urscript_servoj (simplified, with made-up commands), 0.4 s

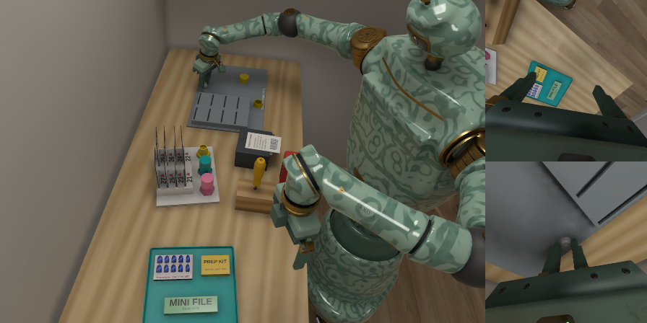R joints 73 70 -81 57 -118 78 -160, 481 -645 33, 8 -13 -99, 81 59 -1, 21. L joints 116 45 -94 94 142 -119 89, 521 245 277, 0 0 -100, 0 100 0, 110. Torso joints 284. Base. Camera 788 605 955, -26 -63 -73, -95 30 8
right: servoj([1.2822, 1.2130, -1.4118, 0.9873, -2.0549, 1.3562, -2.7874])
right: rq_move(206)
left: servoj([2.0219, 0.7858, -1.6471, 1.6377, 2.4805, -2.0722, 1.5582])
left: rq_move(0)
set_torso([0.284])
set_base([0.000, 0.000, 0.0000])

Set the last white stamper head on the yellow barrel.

right: servoj([1.3244, 1.2430, -1.4150, 1.0445, -2.0881, 1.4103, -2.7798])
right: rq_move(255)
